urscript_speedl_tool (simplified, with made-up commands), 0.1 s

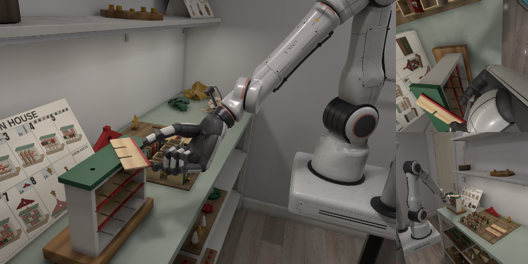R -94 338 670, -90 1 -44, 1 100 1, 23, tips 21 35 177, 22 97 178, 9 62 105, -14 57 94, -30 55 85. Base. Camera 1427, 3 38 92, 100 -7 0

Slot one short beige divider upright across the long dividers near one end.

speedl(in_tool([0.000, -0.004, 0.016, 0.00, 0.00, 0.00]), a=5)
rq_move(212)
set_thumb([0.000, 0.000, 0.000])
set_index([0.000, 0.000, 0.000])
set_middle([0.000, 0.000, 0.000])
set_ring([0.000, 0.000, 0.000])
set_little([0.000, 0.000, 0.000])
set_base([0.000, 0.000, 0.00])
